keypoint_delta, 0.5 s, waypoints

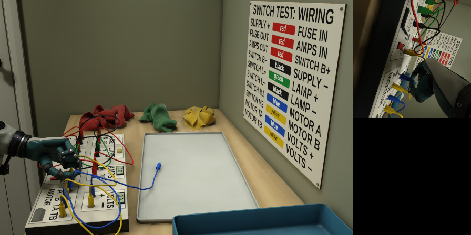R -249 423 815, 70 42 -57, 63 0 78, 0, tips 15 38 107, 19 51 109, 7 45 64, -10 43 57, -22 42 51. Base. Camera 503, 0 31 95, 100 0 0

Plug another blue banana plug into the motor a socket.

R493491501490524508490524508t504512493i503488492m500500500r500500500l500500500 B500500500
